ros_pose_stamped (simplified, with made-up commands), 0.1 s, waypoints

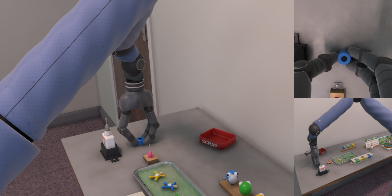R 798 -47 22, -1 1 -100, 85 -53 -1, 16, tips 0 -21 176, 15 19 178, -15 17 177. Camera -149 -841 638, 73 58 -36, 59 -80 -9
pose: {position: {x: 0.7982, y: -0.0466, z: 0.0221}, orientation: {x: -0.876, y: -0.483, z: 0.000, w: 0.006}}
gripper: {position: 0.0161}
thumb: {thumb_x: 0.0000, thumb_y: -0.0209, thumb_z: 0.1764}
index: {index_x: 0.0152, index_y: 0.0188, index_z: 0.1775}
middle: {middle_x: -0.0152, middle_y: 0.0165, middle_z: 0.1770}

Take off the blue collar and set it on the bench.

pose: {position: {x: 0.7979, y: -0.0466, z: 0.0225}, orientation: {x: -0.876, y: -0.483, z: 0.000, w: 0.007}}
gripper: {position: 0.0009}
thumb: {thumb_x: 0.0000, thumb_y: -0.0086, thumb_z: 0.1725}
index: {index_x: 0.0152, index_y: 0.0079, index_z: 0.1736}
middle: {middle_x: -0.0152, middle_y: 0.0095, middle_z: 0.1744}
